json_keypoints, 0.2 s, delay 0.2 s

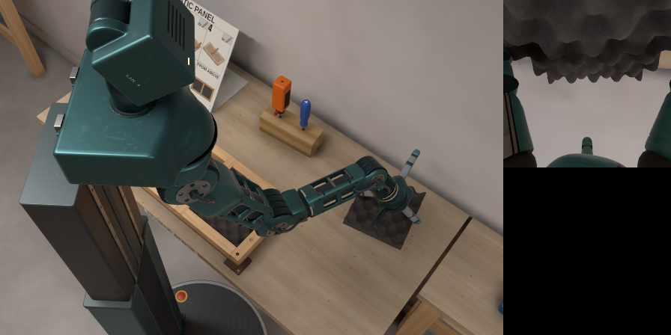R 585 274 107, 33 57 -75, -56 76 33, 148, tips 0 -99 146, 97 56 136, -99 57 134. Base. Camera 222 -482 1351, -3 55 -84, 100 5 0
{"arm": {"points": [545.1, 206.4, 197.2, 631.9, 210.1, 79.3, 538.6, 338.4, 134.1], "thumb": [0.0, -98.6, 145.7], "index": [97.4, 56.3, 136.3], "middle": [-98.6, 56.9, 134.3]}, "base": [0.0, 0.0, 0.000]}

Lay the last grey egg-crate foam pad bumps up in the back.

{"arm": {"points": [466.1, 221.7, 215.3, 548.5, 245.7, 96.7, 426.3, 347.1, 151.0], "thumb": [0.0, -93.0, 149.2], "index": [89.4, 50.3, 143.3], "middle": [-99.0, 57.9, 133.5]}, "base": [0.0, 0.0, -0.001]}
